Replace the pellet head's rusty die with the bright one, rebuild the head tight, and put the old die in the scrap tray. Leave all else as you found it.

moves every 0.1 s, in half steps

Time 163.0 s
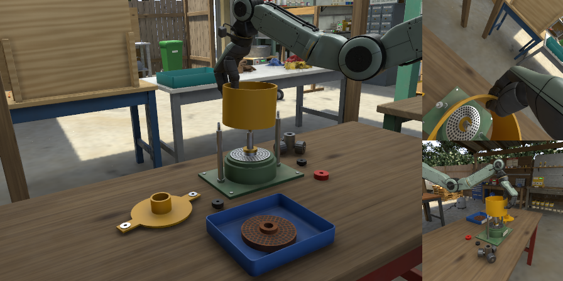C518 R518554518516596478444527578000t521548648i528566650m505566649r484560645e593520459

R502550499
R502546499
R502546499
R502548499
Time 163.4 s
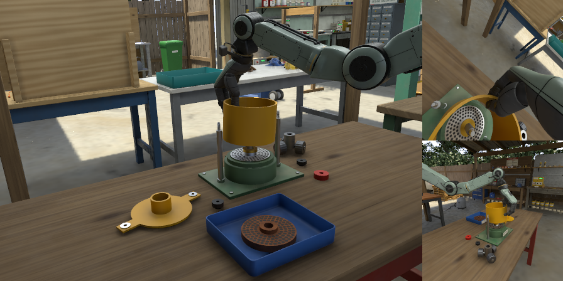C518 R518566517516596478444527578000t521548648i528566650m505566649r484560645e595525457

R502544499t500536482m501489495
R502530499
R503520498
R502506499
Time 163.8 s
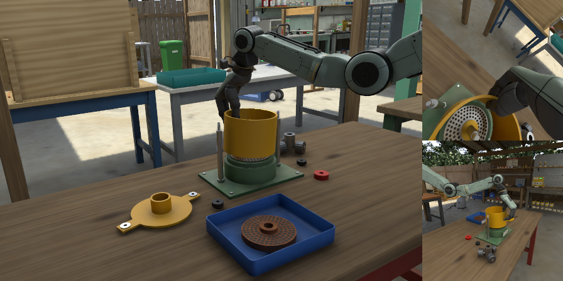C518 R519574517516596478444527578000t521548648i528566650m506566649r484560646e596529456

hold
hold
hold
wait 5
R503492498
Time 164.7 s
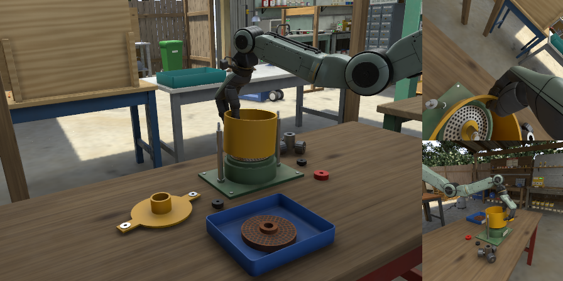C518 R518574518515596478444527578000t521548648i528566650m506566649r484560646e596529456

hold
hold
hold
R500500500499500494500t499536482
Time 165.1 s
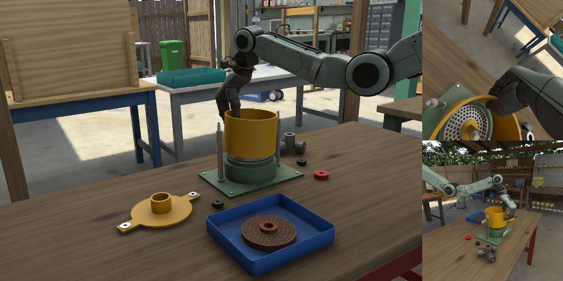C518 R519574517516596478444527579000t521548648i528566650m506566649r484560646e596529456

R499504498500500491500
R498510497500500491500
R500518496500500491500
R502522499
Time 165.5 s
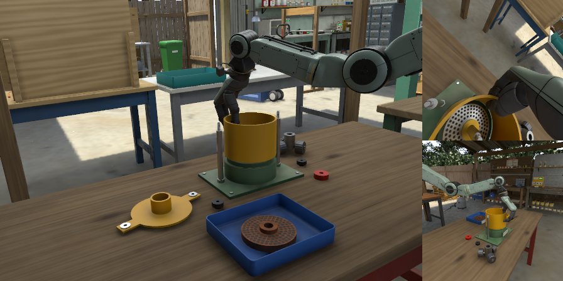C518 R519578517521596480446529579000t521548648i528566650m506566649r484560646e594527456

R501520502
R501514502
R502506499
R502500499
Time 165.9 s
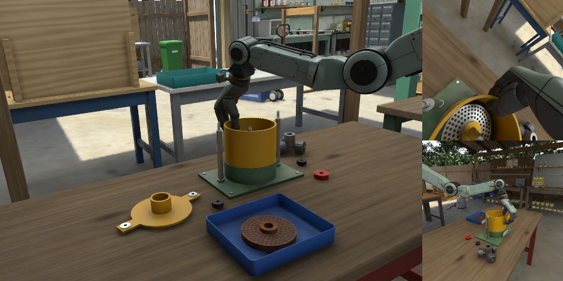C518 R519582517521596480446529579000t521548648i528566650m506566649r484560646e594527455

hold
hold
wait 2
R501500497500500500500t498519492i499487495m500494497
Rt499500500i500499500m500499500
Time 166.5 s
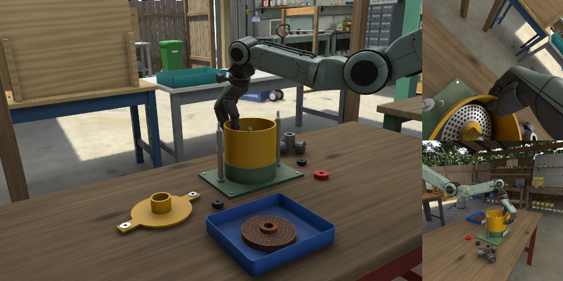C518 R518582518520596481446527579000t521548648i528566650m505566649r484560646e595528455

Rt500499500i500501500m500501500r500501500
Ri500501500
Rt500500499i500501500m500502500r500502500
R502502499i500501500r500502500
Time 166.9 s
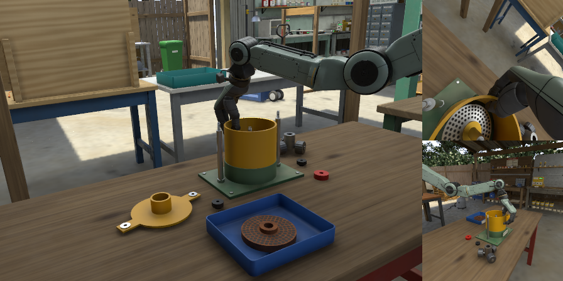C518 R518582517521596480446528579004t521545649i528567651m505567649r484561645e594528455

R502500499t500496499i500505499m500505500r500506500
R501498502t499491500i499510499m500508500r500512500
R501490502t499488500i499513499m500511500r500511500
R500478500t499488501i499512500m500512501r500514500
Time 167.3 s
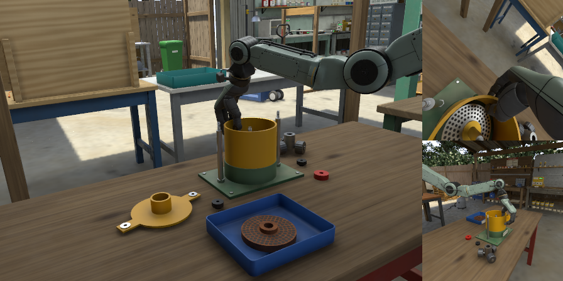C518 R519581517521596480446528579019t520537648i528576650m505575649r484572645e594527455

R499462498i500506500m500508500r500511500
R499446498m500503500
R500440500t500499500
R501440502
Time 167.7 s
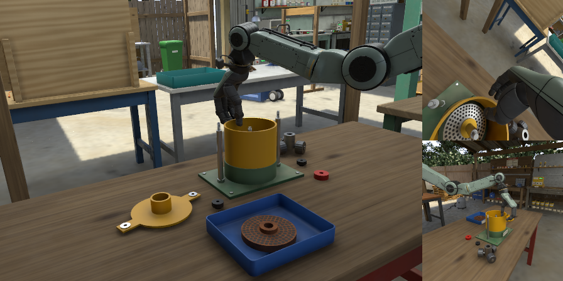C518 R519572517521596480446528579034t520530649i527582650m505582650r484582645e593525456

R501446502
R500458500
hold
hold
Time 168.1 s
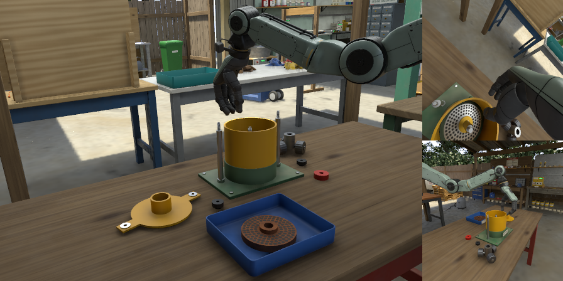C518 R519561517521596480446528579033t520530649i528582650m505582650r484583645e592522457

hold
hold
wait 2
R500502500
hold
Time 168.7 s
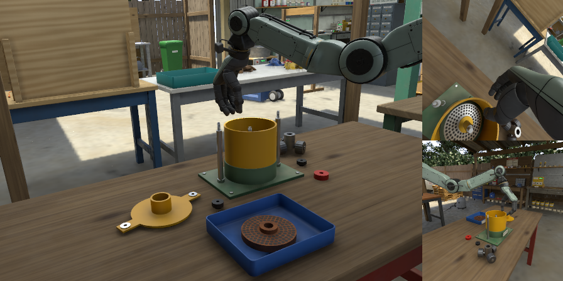C518 R519562517521596480446528579033t520530649i528582650m505582650r484583645e592522457

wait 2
R500500500t500498500i500502501m500501500
Rt500490502i500512503m500507502r500494497
Rt500475502i501523503m501521503r501475482
Rt500464500i503535500m502532502r502468461
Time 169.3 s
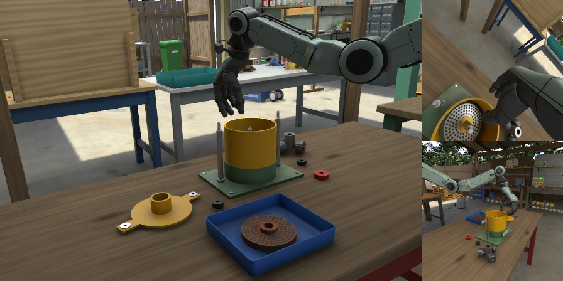C518 R519562517521596480446528579064t519515651i528599653m506595652r485566635e592522457

Rt500469498i503531497m503532500r502473445
Rt500479496m502524497r501491456
Rr501498477
Rt500496499m500506498r501499492
